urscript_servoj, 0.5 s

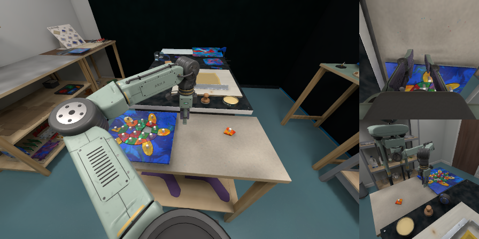R joints -55 105 81 102 -106 -96 37, 714 23 75, 0 1 -100, -100 -8 0, 27. Torso joints 618. Base. Camera 239 7 494, 74 6 -67, 9 -100 0
servoj([-0.9686, 1.8333, 1.4116, 1.7739, -1.8575, -1.6724, 0.6516])
rq_move(198)
set_torso([0.618])
set_base([0.000, 0.000, 0.0000])

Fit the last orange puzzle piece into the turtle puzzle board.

servoj([-0.6554, 1.8672, 1.4548, 1.7280, -1.8813, -1.6345, 0.3923])
set_base([0.000, 0.000, -0.0001])
